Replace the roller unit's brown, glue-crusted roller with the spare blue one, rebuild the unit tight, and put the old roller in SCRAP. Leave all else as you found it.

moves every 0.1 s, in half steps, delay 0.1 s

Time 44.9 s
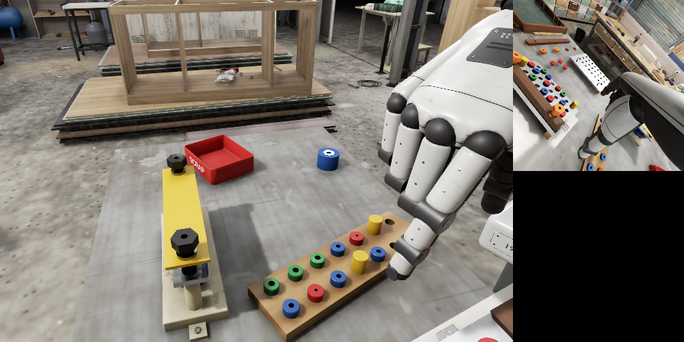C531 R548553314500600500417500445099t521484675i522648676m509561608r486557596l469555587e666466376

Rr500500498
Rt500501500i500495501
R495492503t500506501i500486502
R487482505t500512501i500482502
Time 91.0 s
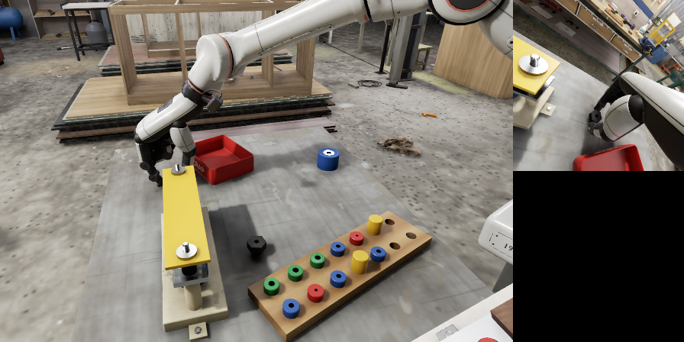C531 R451600413500600500400500491020t520535677i522588679m509564589r486561580l469559572e577504392

Rt501495500m500498510r500497509l501497507
Rt501500500i500507499m500499506r500498506l501498504
Rt500504500m499499510l501498508
Rm499500507r500500503l501499506
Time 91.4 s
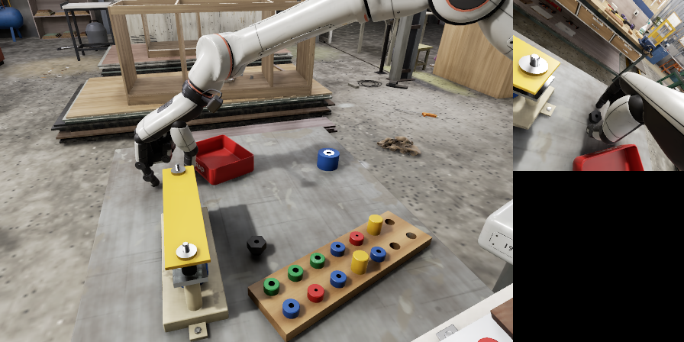C531 R451600413500600500400500491028t521531677i522599678m509562598r486558587l469556579e577504392

R504492499t500502500m499500507l501499506
R504470499r500500503
R502444500r500500503
R502434500r500500503
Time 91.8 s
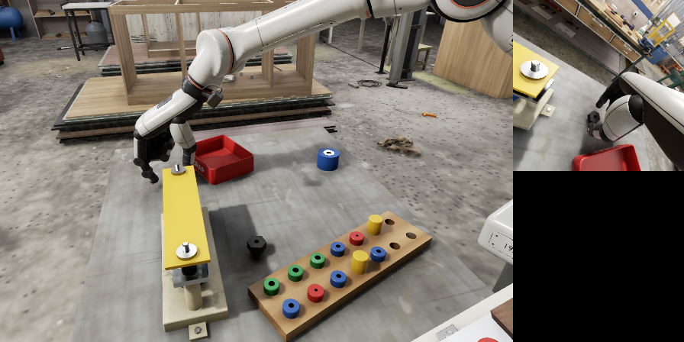C531 R451594413500600500400500491026t521533677i522600678m508561605r486558591l469555585e579501391

R504442499r500500503
R502464500r500499502
hold
hold
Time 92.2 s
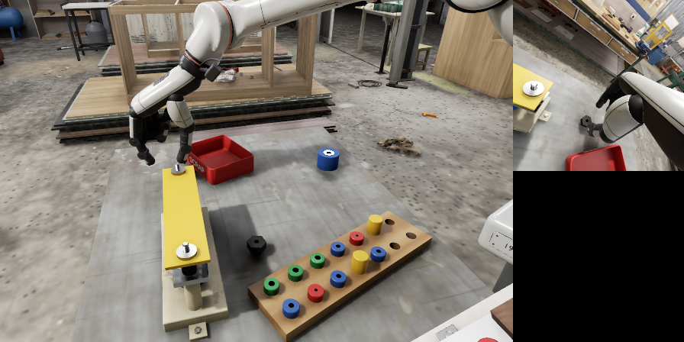C531 R451586413500600500400500491026t521533677i522600678m508561605r486557594l470555585e580500391

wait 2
Rt500495501i500506502m500500506
Rt500481502i502522503m499507532
Rt500464501i507535501m498540562
Rt500459498i507538498m496575563
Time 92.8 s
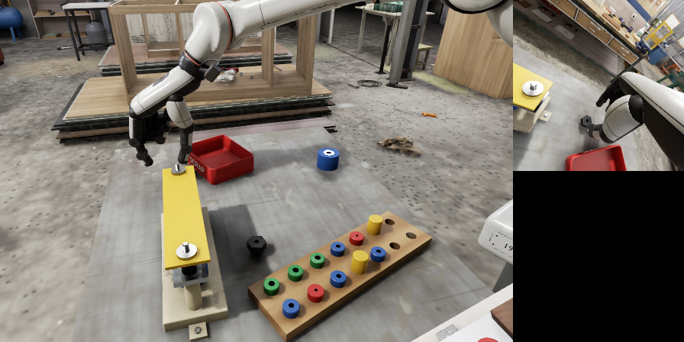C531 R451586413500600500400500491046t521522678i523615681m508563626r486557594l470555585e580500391

Rt500469496i509523497m501572537
Ri506513497m503550510
Ri504505499m503521501
Rm501509500
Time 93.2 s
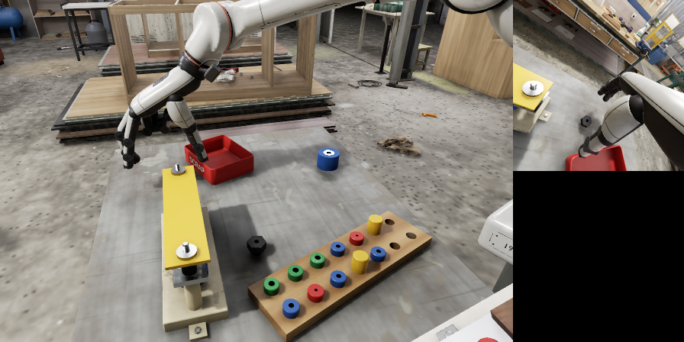C531 R451586413500600500400500491136t521485675i533647677m508644678r486557594l470555585e580500391

hold
hold
R507480493t500509502i500497501m501497500
R510464480t500515502i500491501m501491500
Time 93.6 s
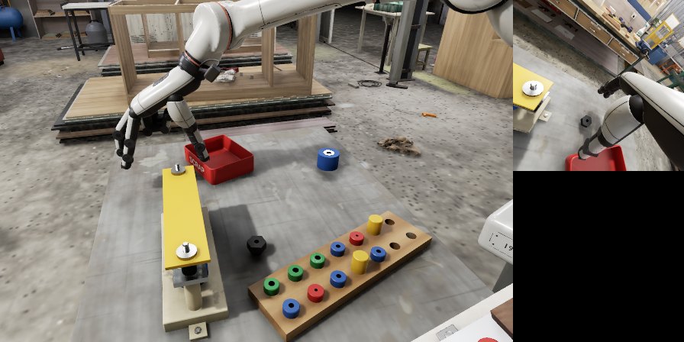C531 R451586413500600500400500491136t521484675i534649677m508649678r486557594l470555585e580499391

R516452456500498500500t500516501i500489501m500488500
R524452436500494500500t500511500i500489500m500488500
R529448423500494500500t500510500i500490500m500488500
R531448422500494500500t500512500i500489500m500488500
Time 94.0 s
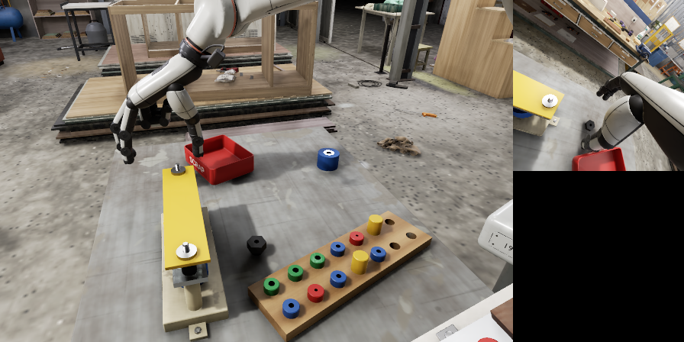C531 R454576403499600500401499488111t521502677i533635678m509635678r486557594l470555585e587490385

R527456429t500513500i500489500m500488500
R521470443500496498500t500511500i500490500m500488500
R516482458t500508500i500490500m500488500
R512490469500496498500t500502500i500490500m500495500
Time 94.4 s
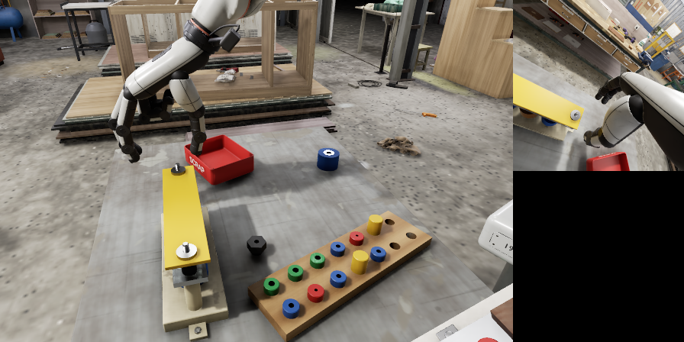C531 R460568388500600500401500485082t521517677i533621678m509620678r486557594l470555585e592484379

R516492460t500501500i500496500m500496500
R523492440498496500500t500498500i500501500m500499500
R529490421498494500500t500504500i500500499m500496500r500500499l501500499
R535494409500494500500t500501500i500498500m500499500r500501500l501500500
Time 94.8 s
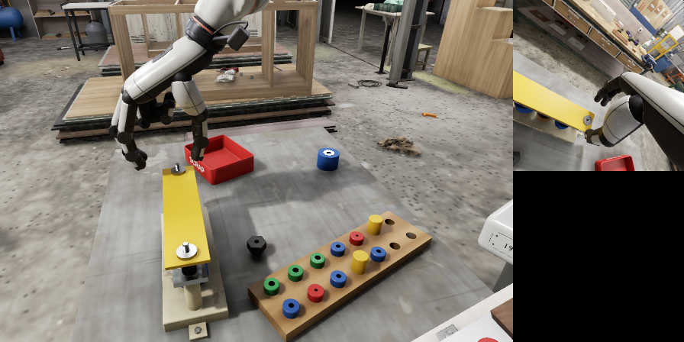C531 R463567378500600500402500483076t521518677i533616678m509614678r486557594l470555585e597480375

R535496409500494500500t500503500m500498500
R530496416500494500500t500499500m500501500r500500501
R523496440500494498500
R515498462
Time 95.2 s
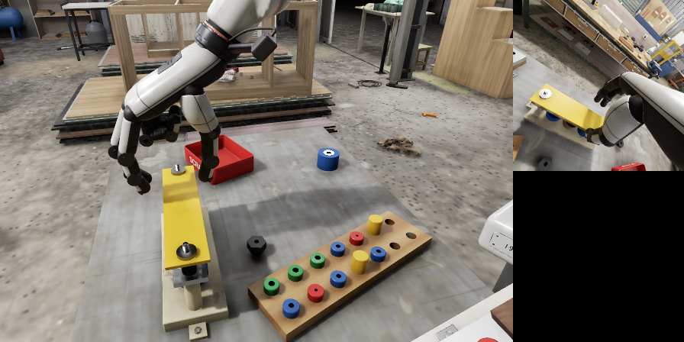C531 R470567359499600501402500478072t521520677i533614678m509613678r486557594l470555585e602476369

R509498482
hold
hold
hold
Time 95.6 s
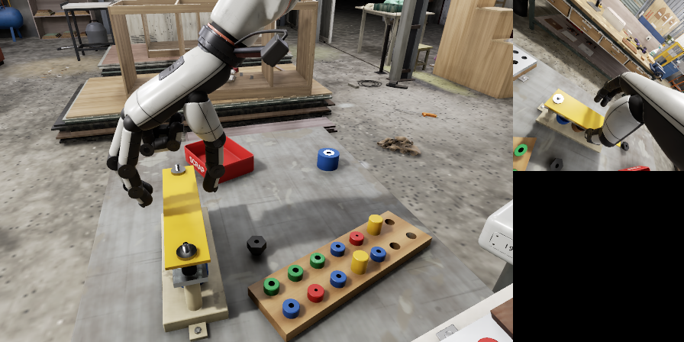C531 R471566355500600500403500477073t521519677i533613678m509613678r486557594l470555585e603476369

hold
hold
R500498502
hold
R502498502
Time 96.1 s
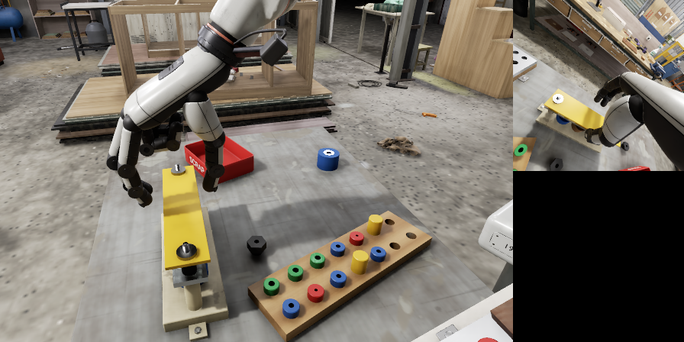C531 R471567355500600500403500477073t521519677i533613678m509614678r486557594l470555585e602476369

hold
hold
R502512500
R504526497
R504540497
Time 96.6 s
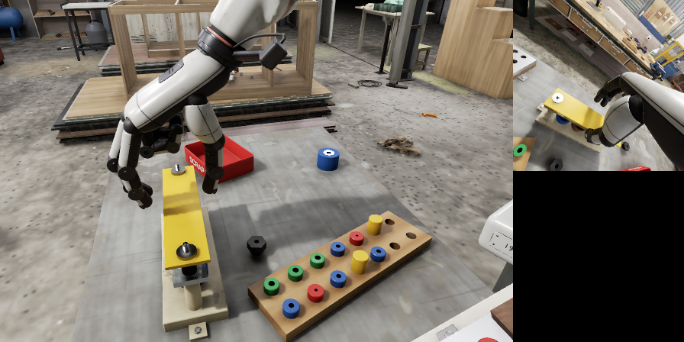C531 R471570355501600500403501477073t521519677i533613678m509614678r486557594l470555585e602477369

R502544500
R502546502
R502538500
R502528500
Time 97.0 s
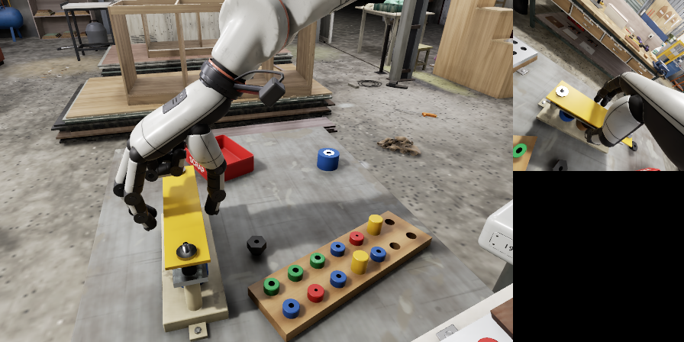C531 R471580355501600500403501477073t521519677i533613678m509614678r486557594l470555585e599478369

R504520499
R504510501
hold
hold
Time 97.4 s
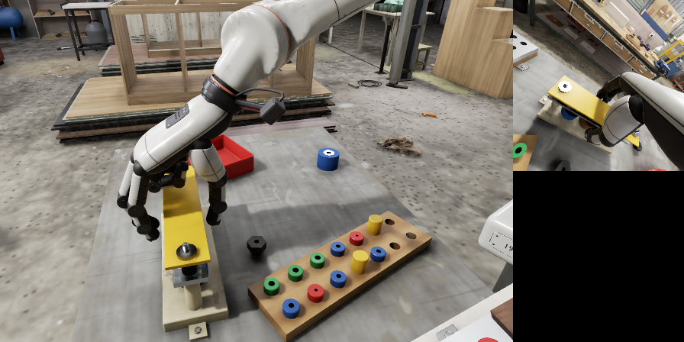C531 R471583355500600500403500477073t521519677i533613678m509614678r486557594l470555585e598479369

Rt500503500i500497500m500497500
Rt500505500i500495500m500495500
Ri500495500m500495500
Rt500505500i500494500m500495500
Rt500504500i500494500m500495500
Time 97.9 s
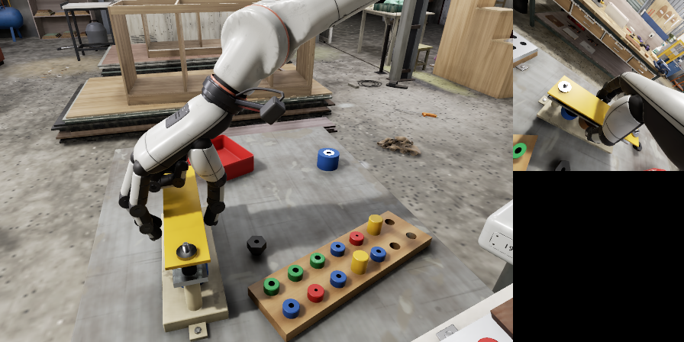C531 R471583355500600500403500477062t521524677i533608678m509608678r486557594l470555585e598479369

Rt500504500i500494500m500495500
Rt500504500i500494500m500495500
Rt500505500i500494500m500495500
Rt500505500i500494500m500495500
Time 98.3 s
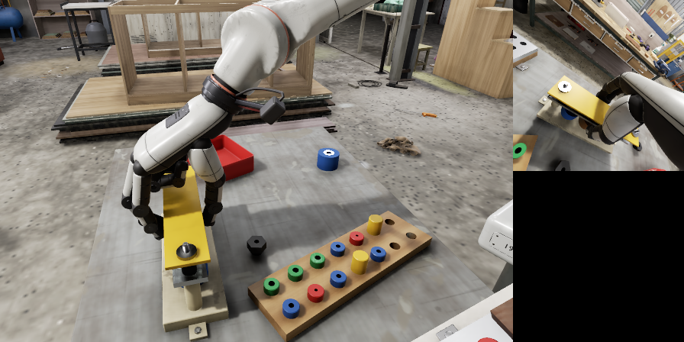C531 R471583355500600500403500477050t521529677i533600678m509601678r486557594l470555585e598479369

Rt500505500i500494500m500495500
Rt500505500i500494500m500495500
Rt500501500i500494500m500495500
Ri500499500m500495500
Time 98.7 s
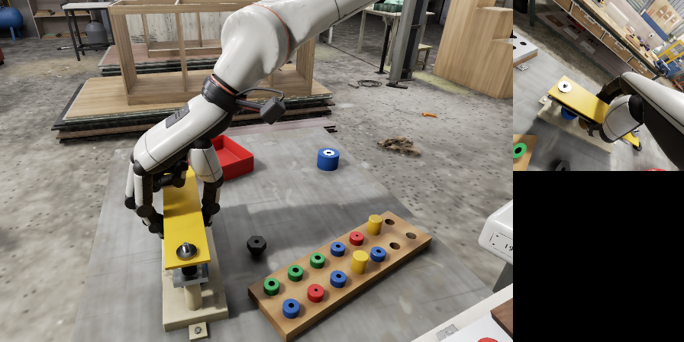C531 R471583355500600500403500477041t522532677i534595679m509596678r486557594l470555585e598479369

Rt500508498i500495498m500498499r500500499
Rt501521495i499490497m500494497r500500496l500501497
Rt502532492i498485496m500489495l501500496
Rt503534490i498483495m499486495r500500496l501500496
Rr500500496l501501496
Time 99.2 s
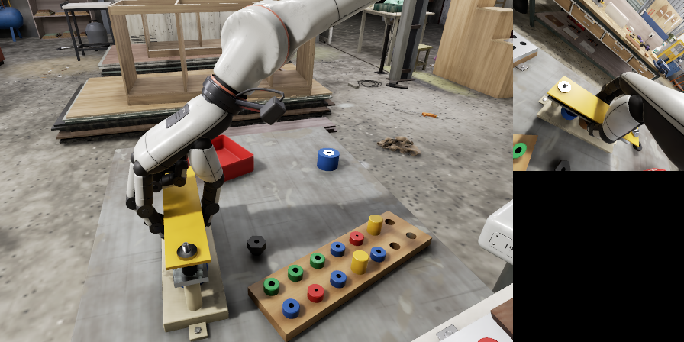C531 R471583355500600500403500477038t521535677i534594678m509594677r486557591l470556582e598479369

Rr500500496l501501496
Rt503532491i497482495r500501496
Rr500501496l500501497
R502496500
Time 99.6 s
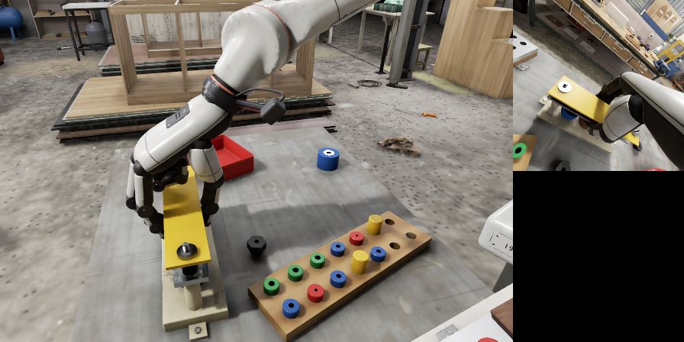C531 R471583355500600500403500477038t521535677i534594678m509594678r487557586l471557577e598479369

R502486500r499501496l500501497
R502474500
R502464500r499501497l500501497
R502458502
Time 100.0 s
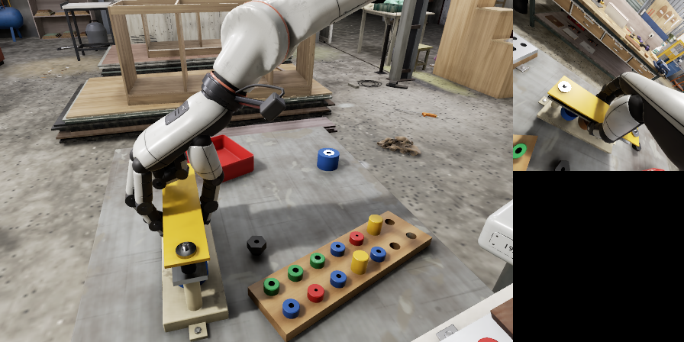C531 R471580355500600500403500477038t521535677i534594678m508594678r486558582l470558574e599478369

R502452502r500502498l500501498
R502450500
R502456500500498500500
R502462500r499502499
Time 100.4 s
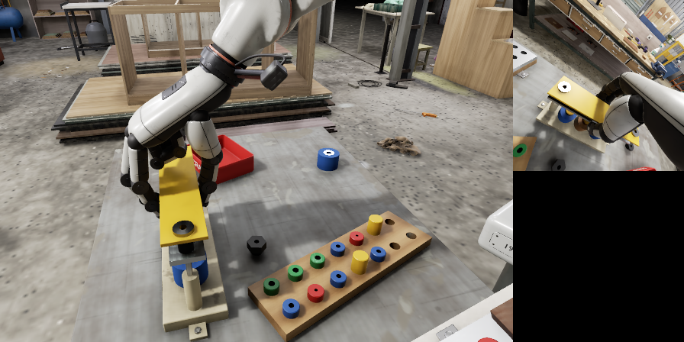C531 R471571355500600500403500477038t521535677i534594678m508594678r486560580l469559572e602477369

R502476502
hold
hold
hold
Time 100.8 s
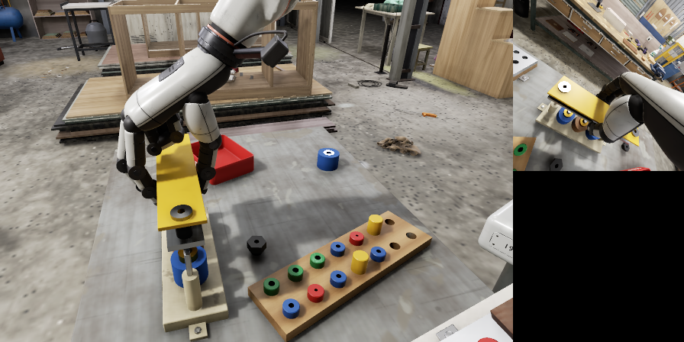C531 R471567355500600500403500477038t521535677i534594678m508594678r485561579l469559572e602476369

hold
R504484509
R504474522500498500500
R506476550500494500500
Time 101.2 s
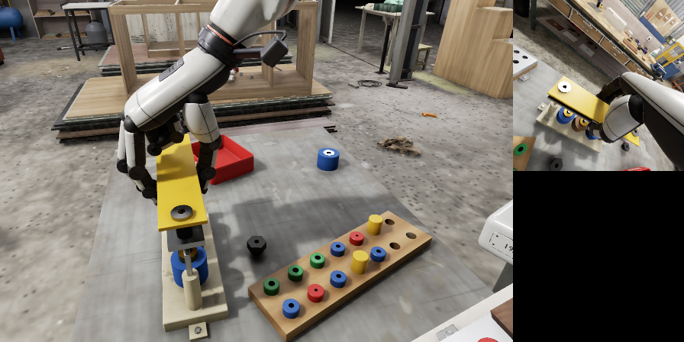C531 R471565357500600500403500476038t521535677i534594678m508594678r485561579l469559572e603476370

R509488574500490500500
R510494592500490500500
R510496592500490500500
R509496576500490500500
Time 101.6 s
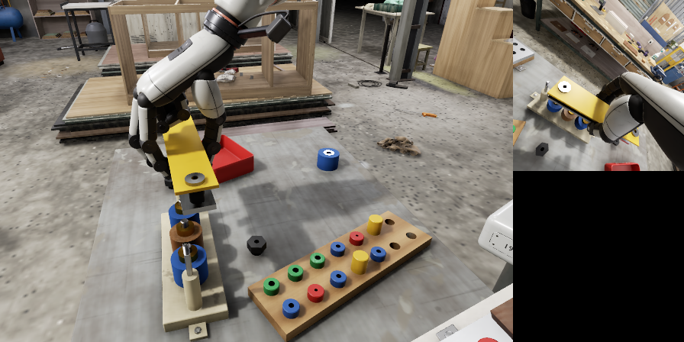C531 R472563373500600500405500469038t521535677i534594678m508594678r485561579l469559572e603476376

R507498554500492500500
R506498542
R506500542500496500500
R507508558500494500500
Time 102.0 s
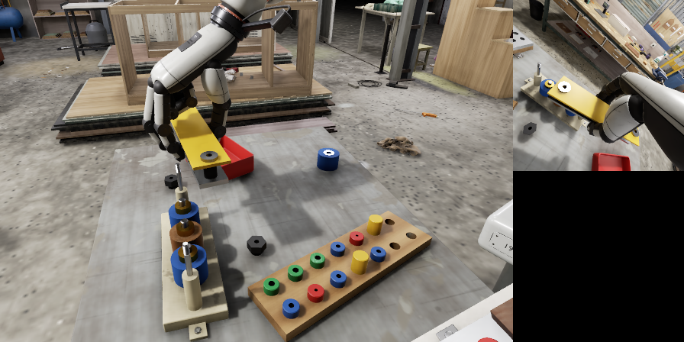C531 R473564385500600500407500464038t521535677i534594678m508594678r485561579l469559572e601478380

R509520576502492500500
R509530588502490500500
R510538592500488498500
R511540594500488500500
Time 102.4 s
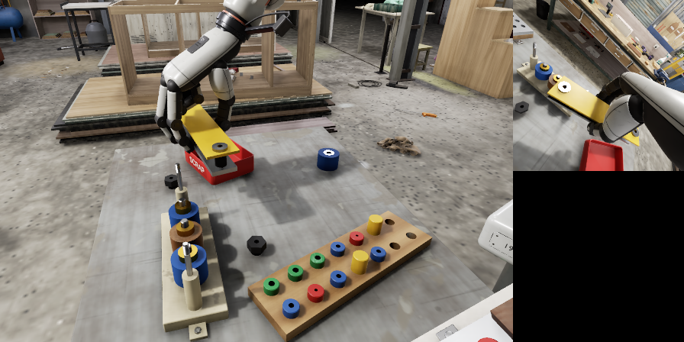C531 R474570403500600500409500458038t521535677i534594678m508594678r485561579l469559572e597483389

R510540592500490500500
R510538590500490500500
R510540592500490500500
R509540584500490500500
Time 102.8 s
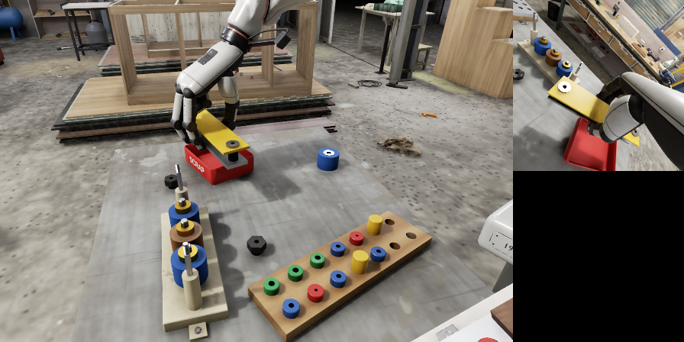C531 R476580423500600500413500450038t521535677i534594678m508594678r485561579l469559572e591492400

R508540572500490500500
R507536544
R504530520
R503518504
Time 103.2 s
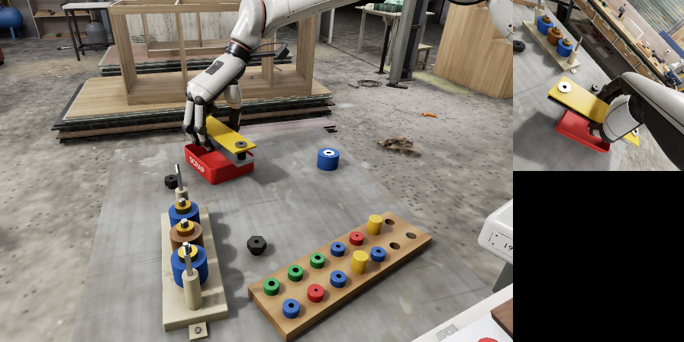C531 R477589436500600499416500445038t521535677i534594678m508594678r485561579l469559572e587500407

R502508500
R502502498
R502500498
hold
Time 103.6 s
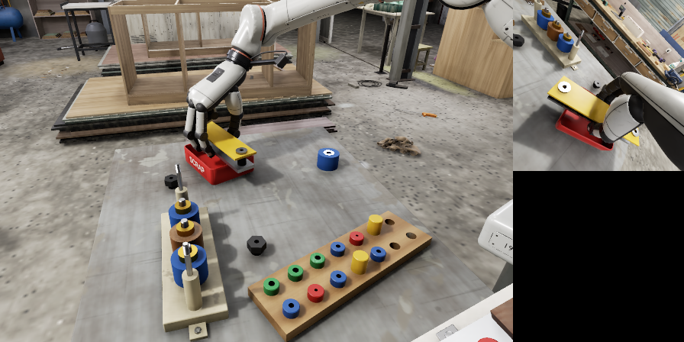C531 R477592437500600499416500445038t521535677i534594678m508594678r485561579l469559572e587500407

hold
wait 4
R504496497t505532491
hold
hold
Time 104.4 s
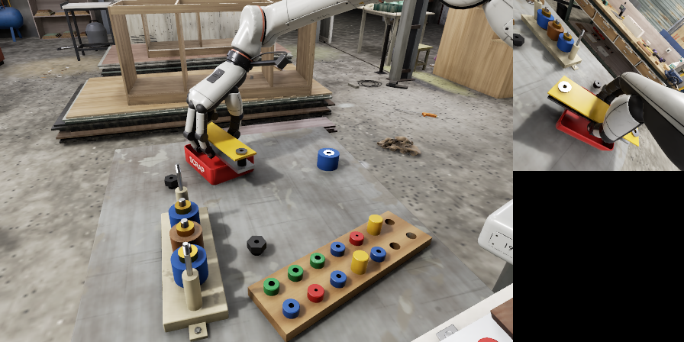C531 R477592437500600500416500445038t522535677i534594678m508594678r485561579l469559572e587500407

hold
R502498500
R502500500t502525494i498486496m500490496
R502500500t501508499i499495499m500497499
Rt500499500i500501500m500501500
Rt500499500
Rt500499500i500502500m500502500
Rt500498500i500502500m500502500
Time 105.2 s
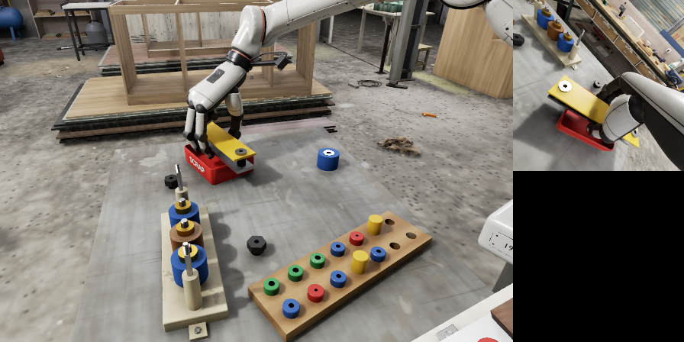C531 R477592437500600500416500445042t522532677i534596679m509596678r485561579l469559572e587500407

Rt500495500i500507500m500506500r500499502l500499502
Rt500491499i500512499m500511500l501496504
Ri500512499m500512500r500497509l500499506
Rr500498506l502497506
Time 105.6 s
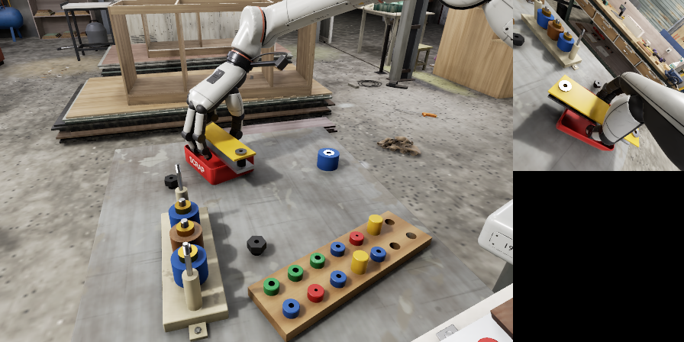C531 R477592437500600500416500445061t522524676i534607678m509606678r486559583l469556576e587500407

Rt499499500i500503500r501496506l501499507
Rr500498505l501499506
hold
R504494499r500500503
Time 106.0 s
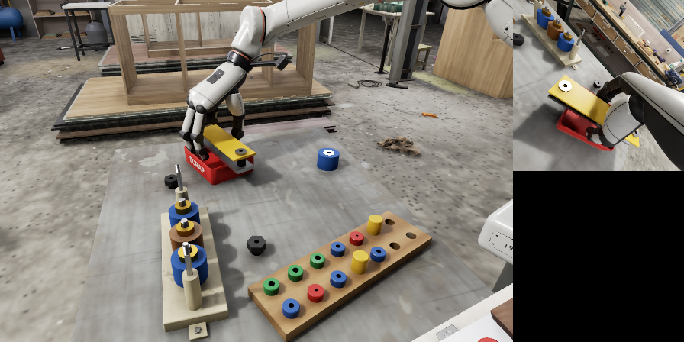C531 R477592437500600500416500445065t521523676i534610678m509610678r486556591l469555583e587500407

R504490501t500497500i500503500m500503500r500501502l501500501
R504474501r500501502
R504456499r500501502
R502434498
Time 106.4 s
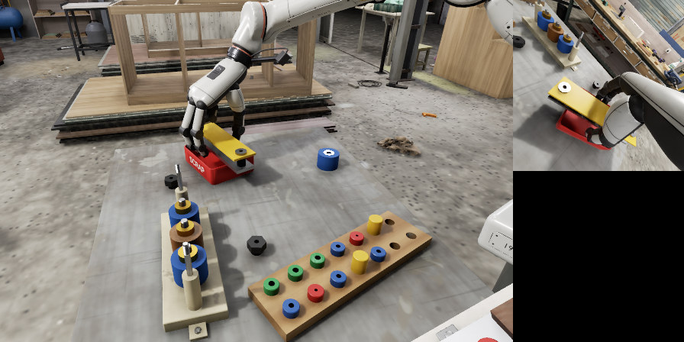C531 R478587437500600500416500445071t521521676i534613678m509613678r486557593l470555584e588498406

R500426492
R500440469500502500500
R497458444500506500500
R496468417500510500500
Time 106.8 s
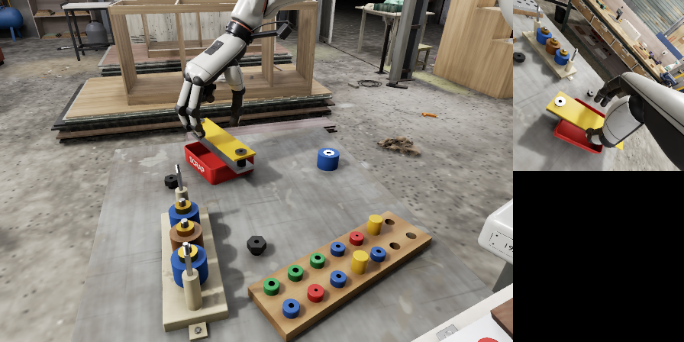C531 R477575431500600500415500447071t521520676i534613678m509613678r486557594l470555584e591492402

R493470404500512500500
R493470395500512500500
R494470397500512500500
R494470397500512500500
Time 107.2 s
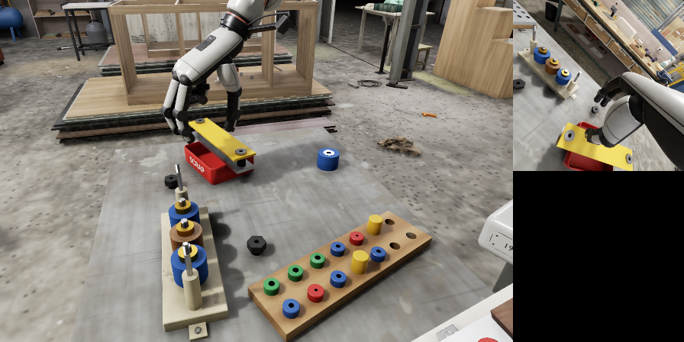C531 R475568408500600500410500456071t521520676i534613678m509613678r486557594l470555584e597483390

R494472397500512500500
R493476395500512500500
R494484397500512502500
R495494413500510502500
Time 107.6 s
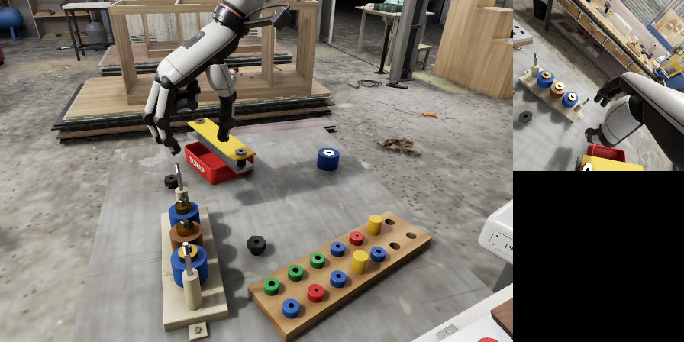C531 R473564386500600500406500465071t521520676i534613678m509613678r486557594l470555584e601478380

R497502435500506500500
R499506455498504500500
R499508465498504500500
R498518458498504502500
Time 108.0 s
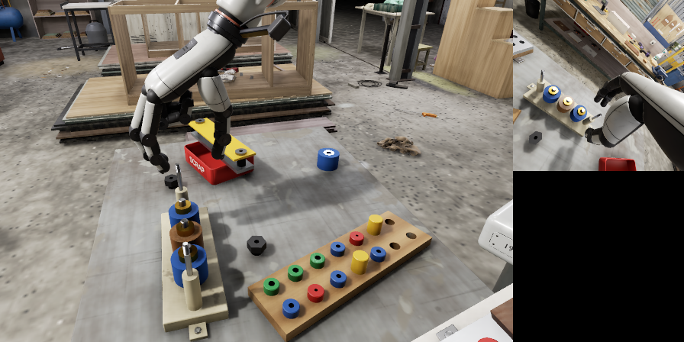C531 R472565374500600500405501469071t521520676i534613678m509613678r486557594l470555584e602477376

R496530442500506502500
R496538427500508500500
R497540425500508500500
R498532441500508502500
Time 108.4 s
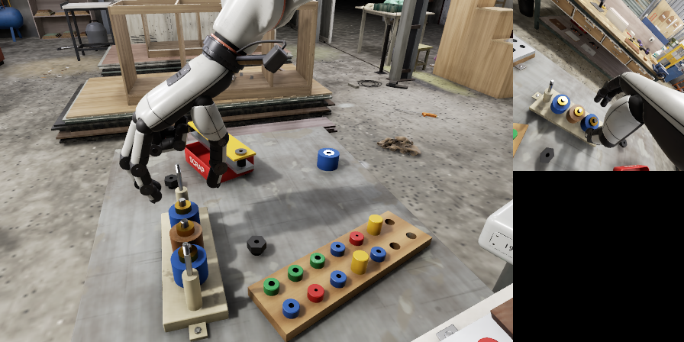C531 R471574360501600500403501474071t521520676i534613678m509613678r486557594l470555584e600477370

R501520463
R501506484
R501500496
hold
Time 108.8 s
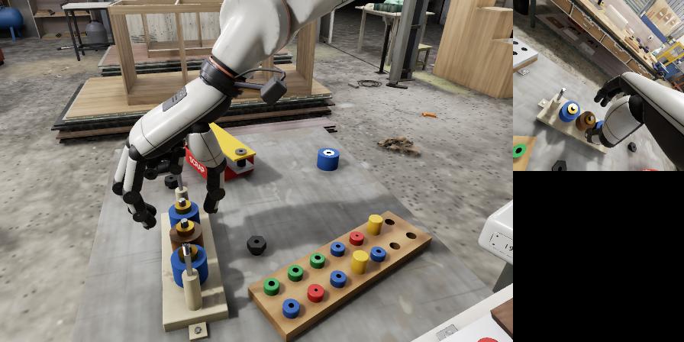C531 R471577355500600500403500476071t521520676i534613678m509613678r486557594l470555584e600478369

hold
R502516500
R502534502
R502548502
R502548502
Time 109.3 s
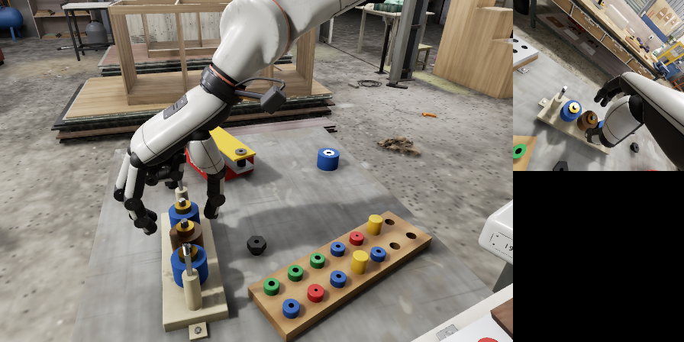C531 R471582355500600500403500476071t521520676i534613678m509613678r486557594l470555584e598479369

R504540499
R504526499
R502512500
hold
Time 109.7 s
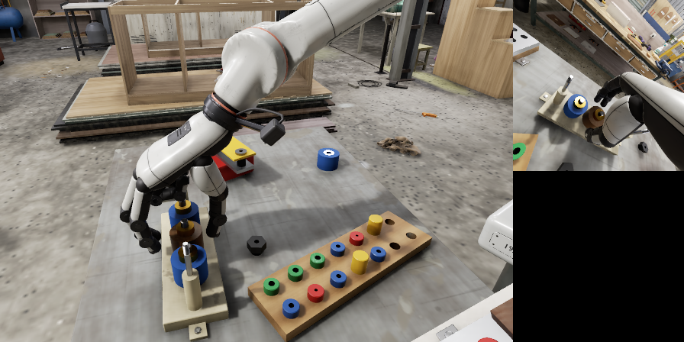C531 R471590355500600500403500476071t521520676i534613678m509613678r486557594l470555584e595481369

hold
Rt500504500i500497500m500497500
Rt500506500i500495500m500495500
Rm500495500
Rt500504500i500495500m500495500
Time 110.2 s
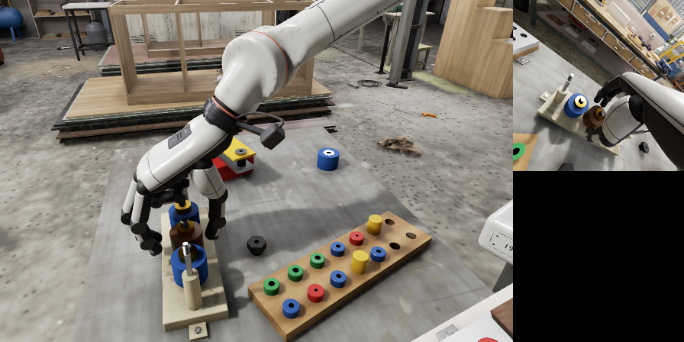C531 R471590355500600500403500476064t521524676i534609678m509609678r486557594l470555584e595481369

Rt500503500i500495500m500495500
Rt500503500m500495500
Rt500498500i500496500m500495500
Rt500498500i500496500m500495500
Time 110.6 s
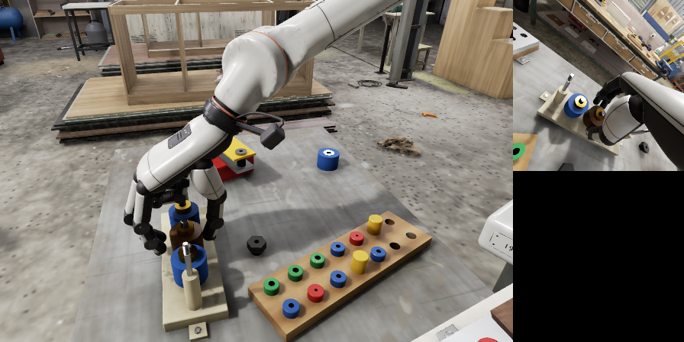C531 R471590355500600500403500476055t521527677i534604678m509603678r486557594l470555584e595481369

Ri500496500m500495500
Ri500496500m500495500
Ri500496500m500495500
Ri500496500m500495500
